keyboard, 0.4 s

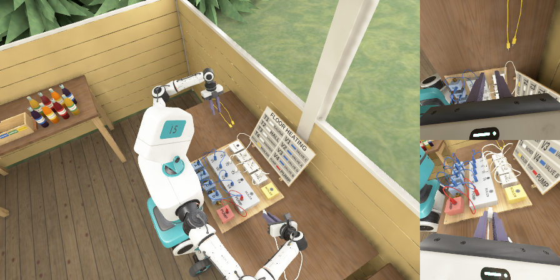R 191 1267 437, -35 67 66, 94 27 22, 15. L -54 1142 1075, 11 97 -22, 89 0 46, 30. Base. Camera 1383, -7 80 60, 100 8 0

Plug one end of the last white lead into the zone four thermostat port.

R> a12 r72 w28 k13 e22 j20 x15
